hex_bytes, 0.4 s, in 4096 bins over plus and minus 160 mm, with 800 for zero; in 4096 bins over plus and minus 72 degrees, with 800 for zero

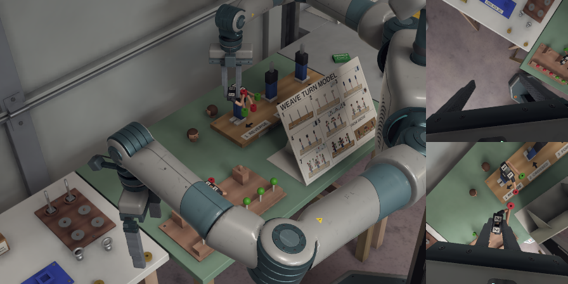R 7 1100 1524, -1 100 -1, 100 1 -8, 27. L -186 977 842, 0 100 0, 17 0 99, 128. Base. Camera 1357, -3 65 76, 100 5 0

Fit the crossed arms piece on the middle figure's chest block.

DC09E37BE7FA8009C8DF27FF8087FD800800800000800800800
